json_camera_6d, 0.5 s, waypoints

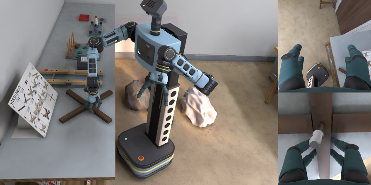R -306 108 1744, -8 79 61, 66 -42 62, 28, tips 19 -26 130, 19 19 131, -19 19 131, -19 -26 131. L 63 29 1209, -28 94 19, -96 -28 -2, 112, tips 19 66 131, 19 -66 131, -19 -66 131, -19 66 131. Base. Camera 1196, 7 -79 -61
{"right": {"position": [-0.306, 0.108, 1.744], "rotation": [-0.745, -0.454, 0.489, 0.663, -0.419, 0.621], "gripper": 0.028, "thumb": [0.019, -0.026, 0.130], "index": [0.019, 0.019, 0.131], "middle": [-0.019, 0.019, 0.131], "ring": [-0.019, -0.026, 0.131]}, "left": {"position": [0.063, 0.029, 1.209], "rotation": [-0.031, 0.188, -0.982, -0.960, -0.280, -0.023], "gripper": 0.112, "thumb": [0.019, 0.066, 0.131], "index": [0.019, -0.066, 0.131], "middle": [-0.019, -0.066, 0.131], "ring": [-0.019, 0.066, 0.131]}, "base": [0.000, 0.000, 0.000]}

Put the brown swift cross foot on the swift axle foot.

{"right": {"position": [-0.306, 0.108, 1.743], "rotation": [-0.745, -0.455, 0.487, 0.662, -0.418, 0.622], "gripper": 0.032, "thumb": [0.019, -0.030, 0.130], "index": [0.019, 0.022, 0.131], "middle": [-0.019, 0.022, 0.131], "ring": [-0.019, -0.029, 0.131]}, "left": {"position": [0.063, 0.029, 1.209], "rotation": [-0.031, 0.188, -0.982, -0.960, -0.280, -0.023], "gripper": 0.112, "thumb": [0.019, 0.066, 0.131], "index": [0.019, -0.066, 0.131], "middle": [-0.019, -0.066, 0.131], "ring": [-0.019, 0.066, 0.131]}, "base": [0.000, 0.000, 0.000]}
